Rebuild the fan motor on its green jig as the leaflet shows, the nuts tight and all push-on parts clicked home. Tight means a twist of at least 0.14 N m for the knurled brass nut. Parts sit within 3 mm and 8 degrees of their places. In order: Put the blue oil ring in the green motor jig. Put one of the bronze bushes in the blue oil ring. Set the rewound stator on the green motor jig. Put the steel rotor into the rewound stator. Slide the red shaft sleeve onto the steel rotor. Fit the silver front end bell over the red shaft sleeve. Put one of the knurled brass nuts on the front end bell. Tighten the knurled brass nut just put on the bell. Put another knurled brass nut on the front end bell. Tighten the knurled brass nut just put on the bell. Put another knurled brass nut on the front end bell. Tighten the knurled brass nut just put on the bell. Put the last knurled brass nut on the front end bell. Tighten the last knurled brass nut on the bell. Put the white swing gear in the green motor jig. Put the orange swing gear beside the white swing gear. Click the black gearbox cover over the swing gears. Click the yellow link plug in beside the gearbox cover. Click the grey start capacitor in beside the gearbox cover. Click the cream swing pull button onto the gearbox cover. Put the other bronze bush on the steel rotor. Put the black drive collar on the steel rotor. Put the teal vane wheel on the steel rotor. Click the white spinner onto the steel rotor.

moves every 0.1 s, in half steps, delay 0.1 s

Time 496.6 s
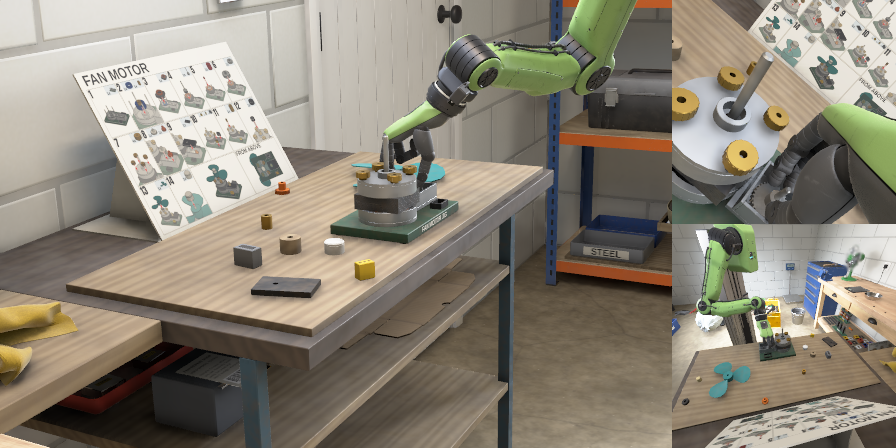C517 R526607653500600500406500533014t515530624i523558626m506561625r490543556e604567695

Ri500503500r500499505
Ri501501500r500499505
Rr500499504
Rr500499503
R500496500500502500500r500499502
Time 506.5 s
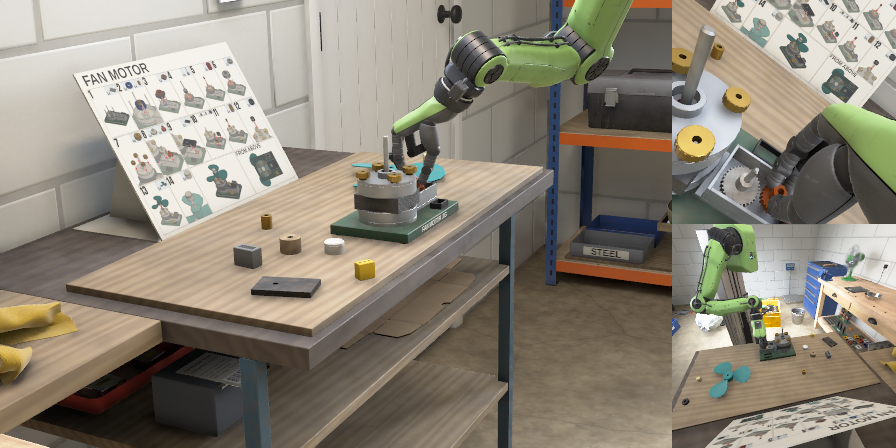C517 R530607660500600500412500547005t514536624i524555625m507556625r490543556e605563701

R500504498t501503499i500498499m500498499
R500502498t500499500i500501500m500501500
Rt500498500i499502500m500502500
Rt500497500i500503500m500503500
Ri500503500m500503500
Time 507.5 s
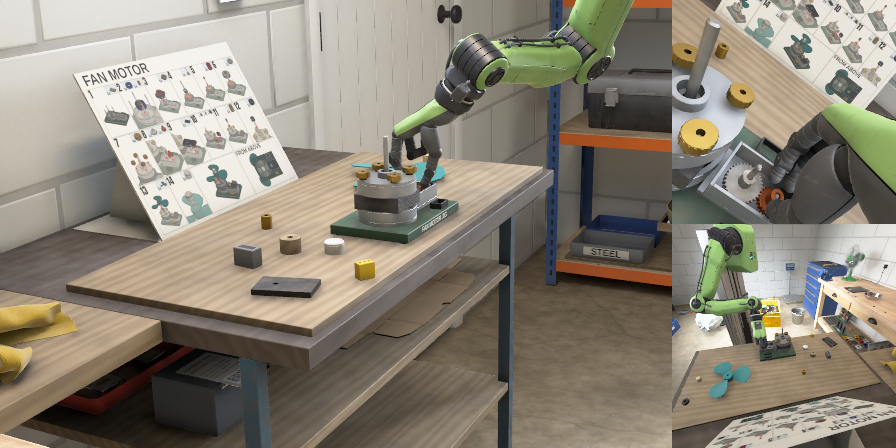C517 R530608660500600500411500545014t514532624i524561625m507561625r490542559e606563701

Rr500499505
Rr500499504
R500496500500502500500
R500474500500512500500
R500452500502520502500
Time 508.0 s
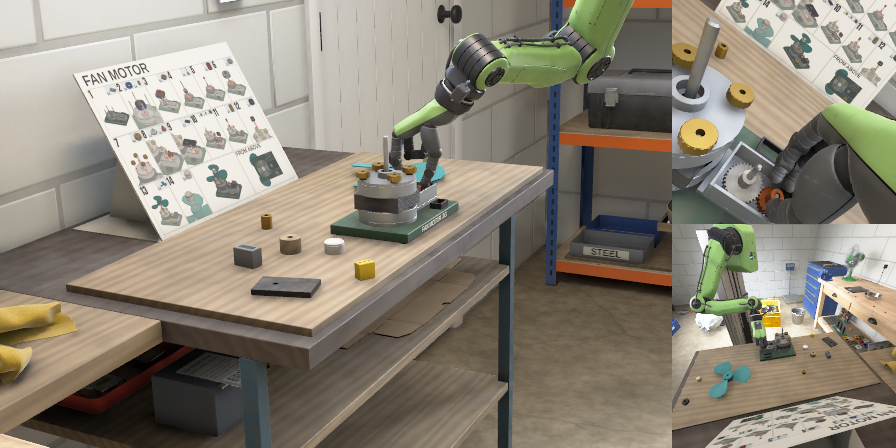C517 R530607660500600500412500547014t515533624i523561625m507562625r490540566e605563700

R500442500502526500500
R500442500500530500500
R500440498500526502500
R500438500502518502500
R500438500505500507500
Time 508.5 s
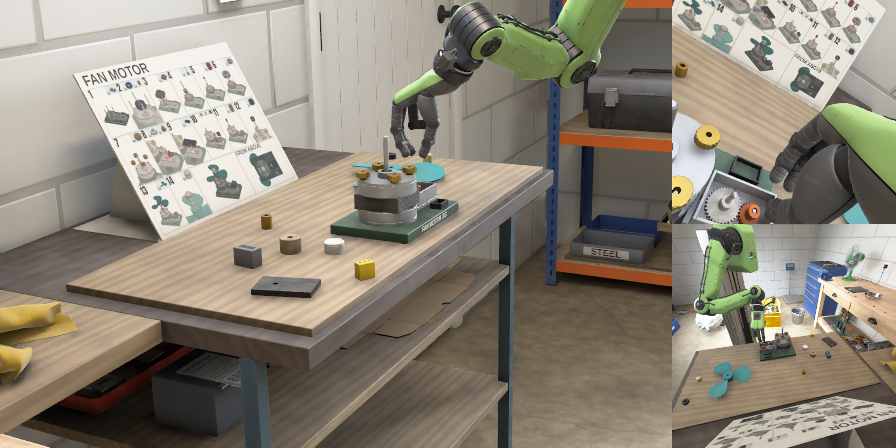C517 R530593660499600500424499564014t515533624i523561625m507562625r490540566e598564697

R500444500509484509500
R502466500
R502488500
R500498498500498500500
hold
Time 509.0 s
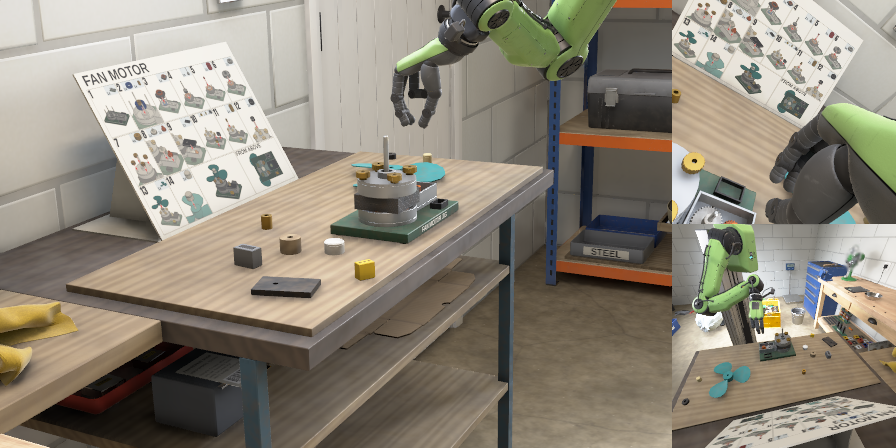C517 R530582660494600505421492561014t515533624i523561625m507562625r490540566e594561699

hold
Rt500499501
Rt499495502i500507502m499497498
Rt499482503i498521503m498486486
Rt500468501i497534501m499482468
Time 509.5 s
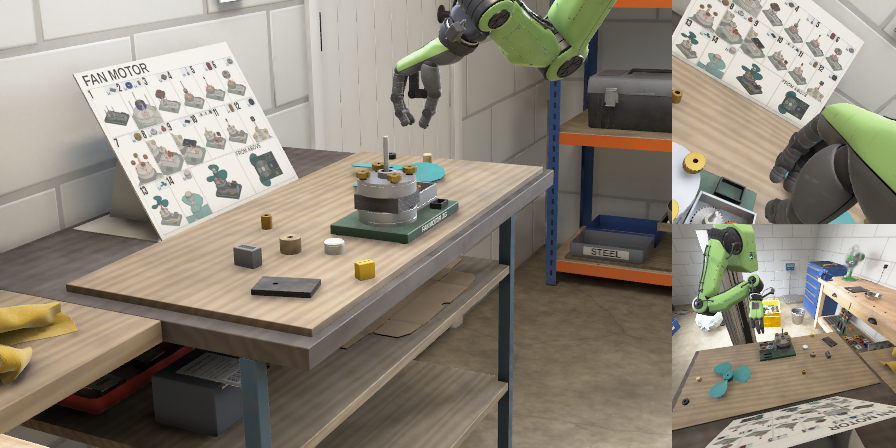C517 R530582660494600505421492560018t515529625i523566627m506559624r490540566e594561699

Rt500463497i493535496m501488459
Rt501473496i494523495m501496470
Ri495510497m501500485
R500500500m500499494
Rm500500495
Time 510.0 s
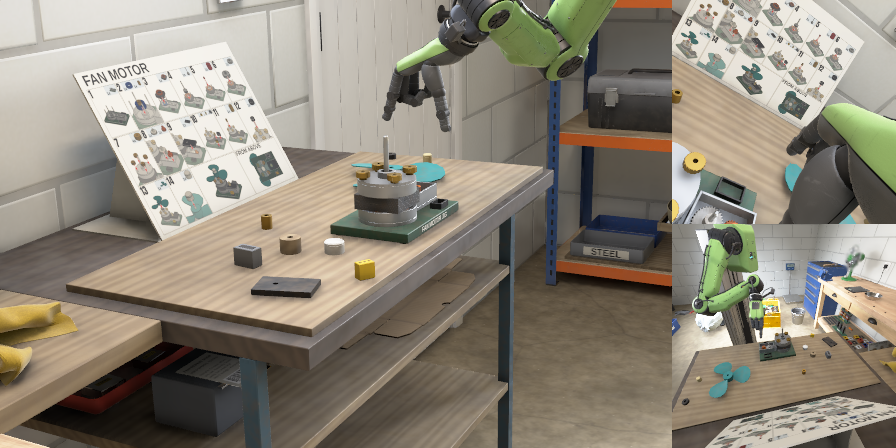C517 R530582660494600505421492560070t515489623i516604624m506543578r490540566e594561699

hold
R498500502502500500500t500503501i500497501
R486494512508498499500
R470490524517494497500
R452494537521498493500
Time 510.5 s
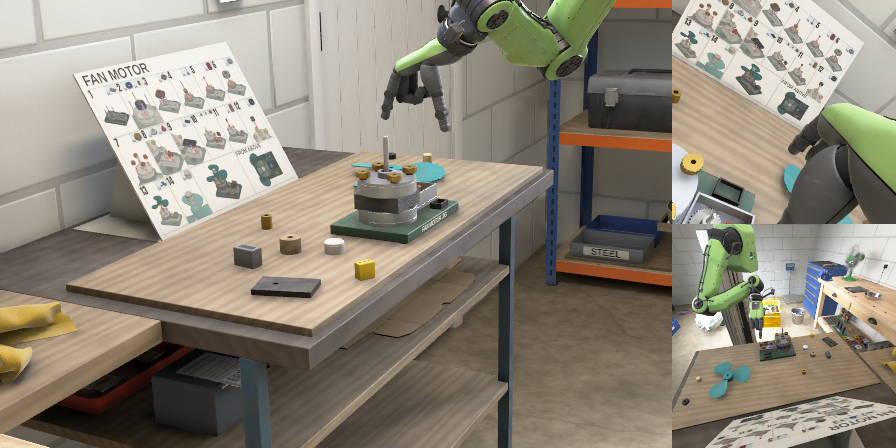C517 R529582661494600507420491560068t515490624i515603624m506543574r490540566e593560700

R440500549522502489500
R440504549521506485500
R447504544516506486500
R458502536512506490500
R467500527507506491500
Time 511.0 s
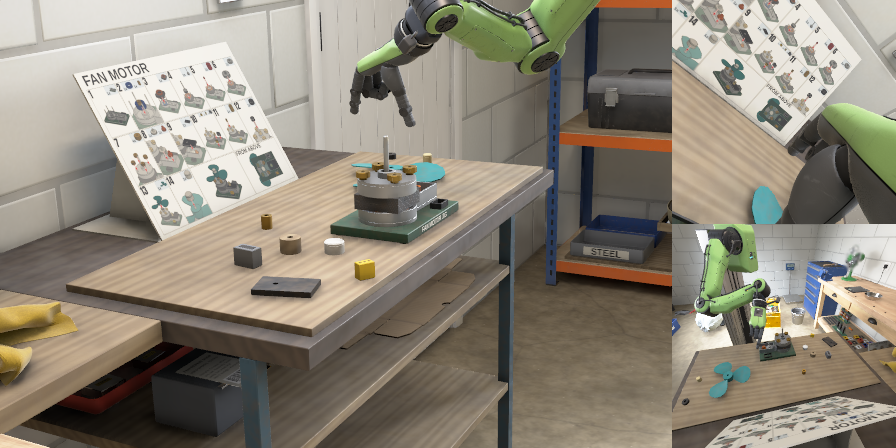C517 R515582673506597524420490559067t515491624i515603625m506543574r490540566e583557697

R483500518
R495500507
hold
R502500500500500500500
hold
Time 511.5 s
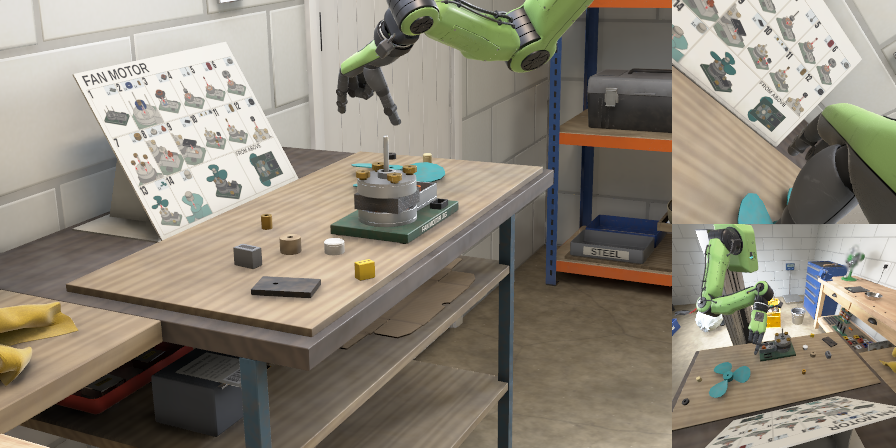C517 R511582677510596527421491561067t515491624i515602625m506543574r490540566e580557696

B502500506
B505500517
B509500531
R497500495 B513501543
B517501554
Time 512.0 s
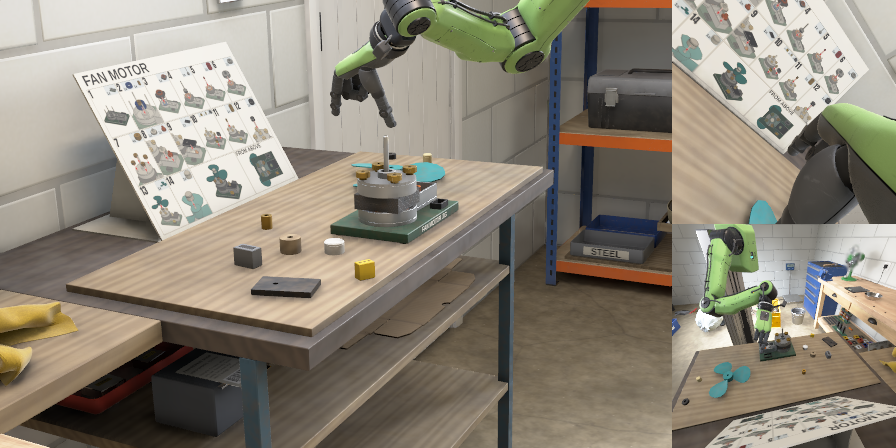C517 R506582667509596527418491556067t515491624i515603625m506543574r490540566e571557688

B520501563
B522501570
R500498498 B524502576
R501498496 B525502578
B524502577
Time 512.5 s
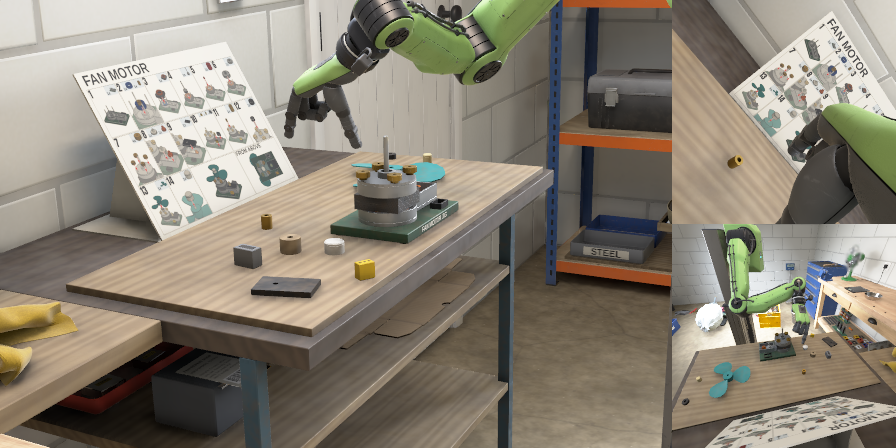C517 R489582621502596529406491534067t515491624i515602625m506543574r490540566e547557657

B523502574
B522501570
B520501562
B517501554
B514501545
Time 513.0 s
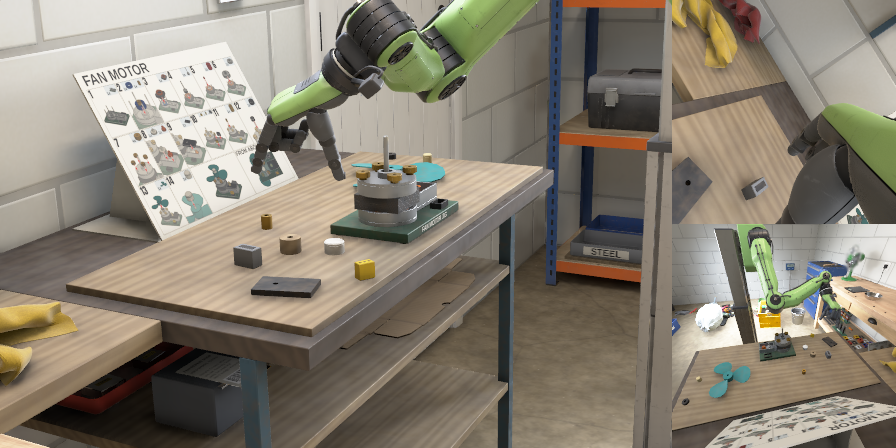C517 R485582573494596528401492509067t515491624i515602625m506543574r490540566e532557623

R502500502 B510501532
B505500519
hold
R501498504
hold
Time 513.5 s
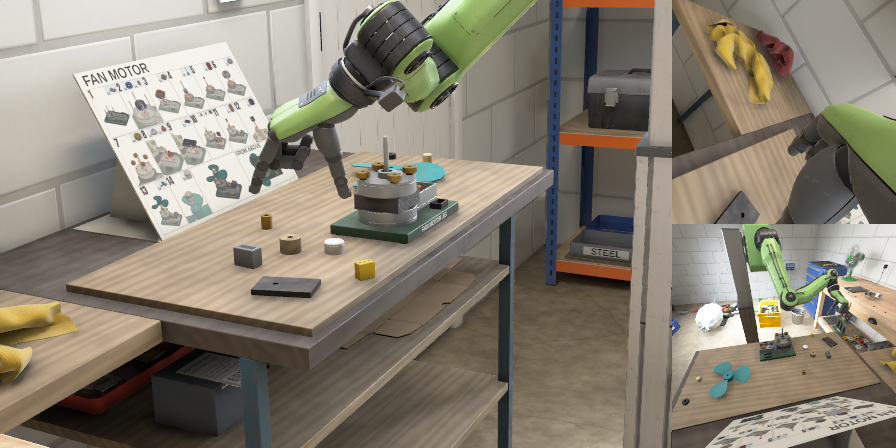C517 R487582557492596528400491501067t515491624i515602625m506543574r490540566e529557615

R500500500
hold
hold
hold
R494520513500508500500
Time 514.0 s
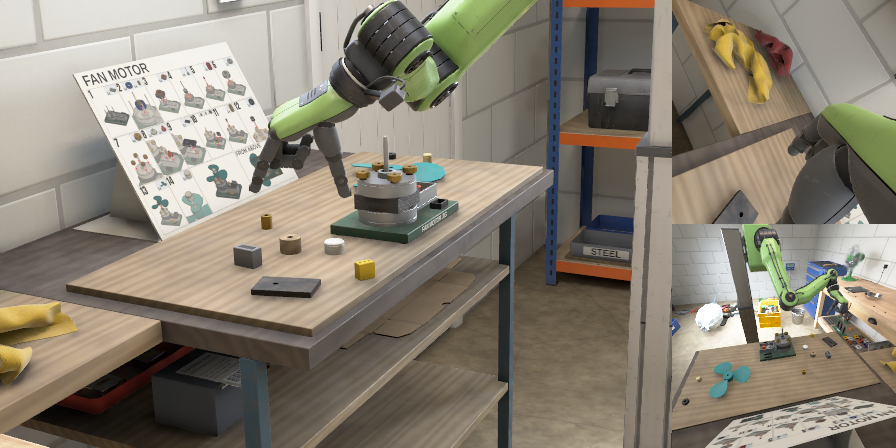C517 R486582558492596528400491501067t515491624i515602625m506543574r490540566e529557615

R486544526500516498500
R480562535501524496500
R478570539501526496500
R478566539500526498500
R480558535500524498500
